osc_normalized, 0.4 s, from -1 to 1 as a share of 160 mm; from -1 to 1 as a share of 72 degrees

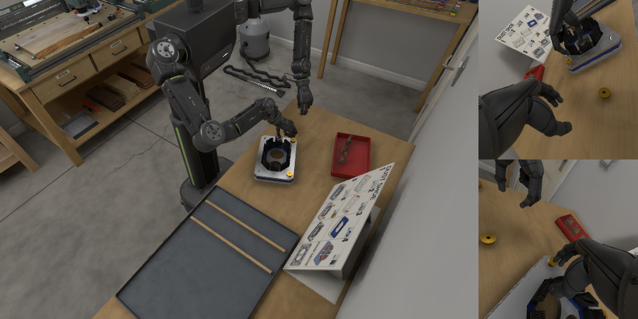R 427 65 931, 0 0 -100, 83 55 0, 37, tips 4 14 103, 20 65 105, 6 64 105, -8 34 55, -18 33 50. L 403 251 930, 1 0 -100, -73 68 -1, 37, tips 13 -14 105, 20 -64 105, 5 -64 105, -8 -34 55, -18 -33 50. Base. Camera 831 -752 1873, -41 48 -78, 80 59 -5

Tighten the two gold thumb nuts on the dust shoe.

[-0.296, 0.453, -0.122, 0.001, 0.000, 0.105, 0.08, 0.000, 0.000, 0.000, 0.000, 0.000, 0.000, 0.000, 0.000, 0.000, 0.000, 0.000, 0.000, 0.000, 0.000, 0.000, -0.199, 0.439, -0.125, 0.001, 0.002, 0.118, 0.08, 0.000, 0.000, 0.000, 0.000, 0.000, 0.000, 0.000, 0.000, 0.000, 0.000, 0.000, 0.000, 0.000, 0.000, 0.000, 0.000, 0.000, 0.000]
